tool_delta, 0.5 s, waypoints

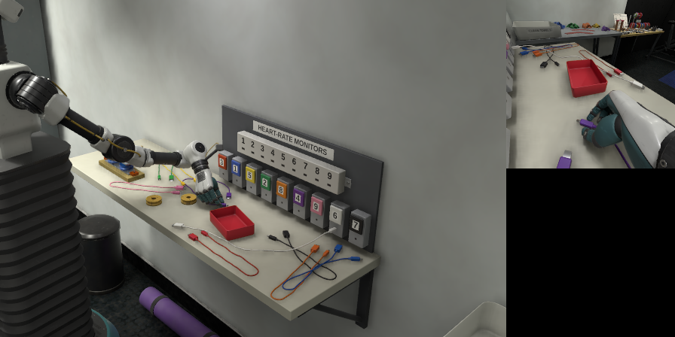R -114 954 1831, 53 84 -7, -14 0 -99, 5, tips 15 33 125, 15 62 125, 7 43 74, -10 40 66, -21 39 60. Base. Camera 1829, 0 41 91, 100 -1 0

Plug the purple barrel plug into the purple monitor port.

R500500500500500500495t502518494i503482495m500500498r500500498l500500498 B500500500
